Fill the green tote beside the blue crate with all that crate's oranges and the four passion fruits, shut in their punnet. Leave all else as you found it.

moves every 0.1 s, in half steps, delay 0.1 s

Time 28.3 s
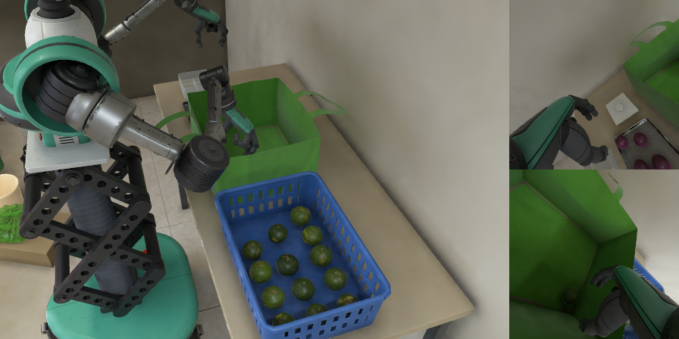C541 R486703509472592472595530505065t515507624i524587626m506587625r490540566l478539560e474656435 L464677620500600500405500470057t515489624i524418626m506417625r490459566l479460559e370672597

R526402475516490488500e518446448
R537422450521488484500e498460414
R549456426523484483500e475468379
R554490411525484482500e450472359
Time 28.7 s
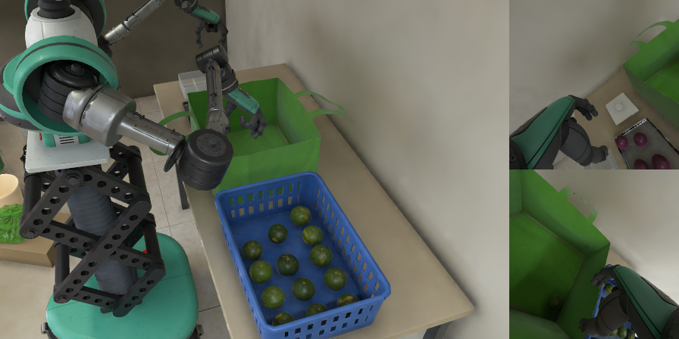C541 R493684502485597483597518516065t515507624i524587626m506587625r490540566l478539560e478645424 L464677620500600500405500470057t515489624i524418626m506417625r490459566l479460559e370672597

R553520407523486481500e432474361
R548538409521488484500
R546552414514490488500
R545560419510494493500
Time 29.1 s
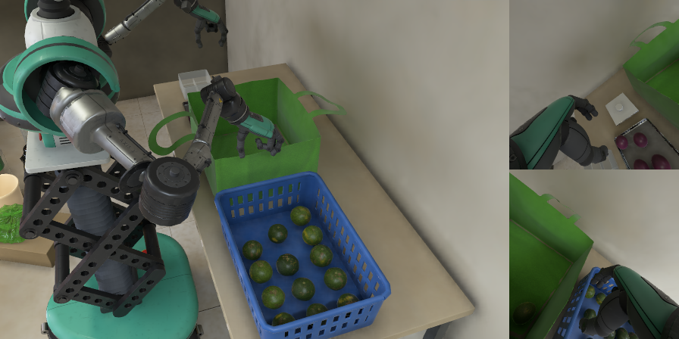C541 R504690483498600497596503528065t515507624i524587626m506587625r490540566l478539560e465639396 L464677620500600500405500470057t515489624i524418626m506417625r490459566l479460559e370672597

R542568425
R539574428501500499500
R537580433
R531588442
